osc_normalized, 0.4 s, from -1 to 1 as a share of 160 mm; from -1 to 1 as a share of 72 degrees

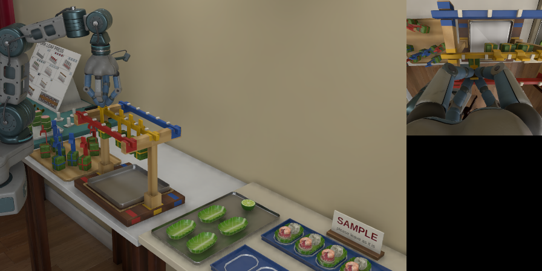R 446 2 328, 0 0 -100, -38 -93 0, 9, tips 0 -14 156, 15 0 156, 0 14 156, -14 0 157. Base. Camera 234 -1571 879, 31 87 -39, 95 -32 3

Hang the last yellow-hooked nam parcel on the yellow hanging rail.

[0.158, 0.062, -0.059, -0.001, 0.001, -0.010, 1.00, 0.000, -0.006, 0.003, 0.000, 0.000, 0.000, 0.000, 0.006, 0.006, 0.000, 0.000, 0.000, 0.000, 0.000, 0.000]
